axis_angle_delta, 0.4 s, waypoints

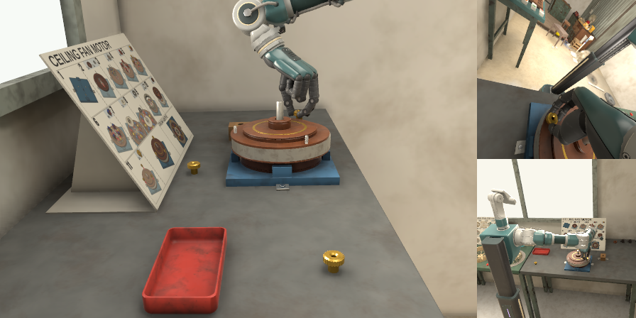R 383 -480 98, 0 1 -100, -89 46 0, 12, tips 13 31 124, 25 62 125, 4 55 124, -10 43 56, -22 42 51. Base. Camera 457 462 332, 6 -94 -34, -100 -5 -4

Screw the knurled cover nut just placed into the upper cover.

position: -0.3 -0.4 0.0; rotation: -0.02 0.00 -1.00 15.8; gripper: 0.0; thumb: 1.2 3.4 -1.6; index: -0.4 -1.9 -0.8; middle: 0.1 -0.9 -0.5; ring: 0.0 -0.1 0.0; little: 0.0 0.0 0.0
base: 0.0 0.0 0.0
